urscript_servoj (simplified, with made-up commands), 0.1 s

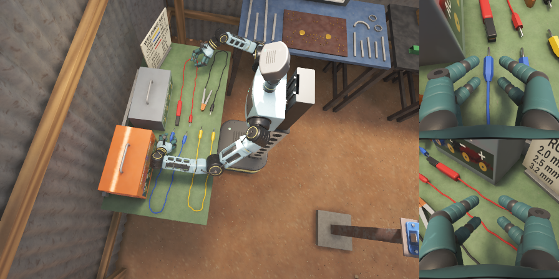R joints -10 43 20 133 72 -73 71, 458 -253 948, 61 52 -60, 64 -76 0, 26, tips 19 -21 131, 19 21 131, -19 21 131, -19 -21 131. L joints 44 33 -20 60 91 -102 2, 536 234 862, -9 -78 -62, -99 11 0, 27, tips 19 21 131, 19 -22 131, -19 -22 131, -19 22 131. Torso joints 638. Base. Camera 306 642 2204, 0 -31 -95, -99 -14 5
right: servoj([-0.1713, 0.7430, 0.3555, 2.3136, 1.2644, -1.2673, 1.2417])
right: rq_move(195)
right: set_thumb([0.019, -0.021, 0.131])
right: set_index([0.019, 0.021, 0.131])
right: set_middle([-0.019, 0.021, 0.131])
right: set_ring([-0.019, -0.021, 0.131])
left: servoj([0.7625, 0.5830, -0.3410, 1.0495, 1.5809, -1.7777, 0.0285])
left: rq_move(194)
left: set_thumb([0.019, 0.021, 0.131])
left: set_index([0.019, -0.022, 0.131])
left: set_middle([-0.019, -0.022, 0.131])
left: set_ring([-0.019, 0.022, 0.131])
set_torso([0.638])
set_base([0.000, 0.000, 0.0000])

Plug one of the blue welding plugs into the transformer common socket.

right: set_thumb([0.019, -0.022, 0.131])
left: servoj([0.7707, 0.5793, -0.3467, 1.0345, 1.5710, -1.7729, 0.0181])
